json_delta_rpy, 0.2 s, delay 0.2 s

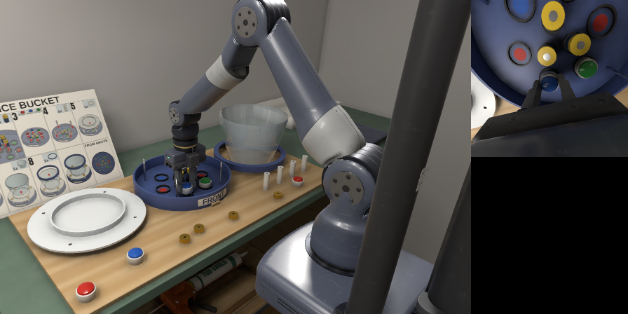R 547 48 51, 0 0 -100, -4 -100 0, 36. Base. Camera -206 607 583, 64 -64 -42, -69 -72 4

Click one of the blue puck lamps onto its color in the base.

{"arm": {"position": {"x": -0.2, "y": 0.6, "z": -5.3}, "grip": 0.23}}
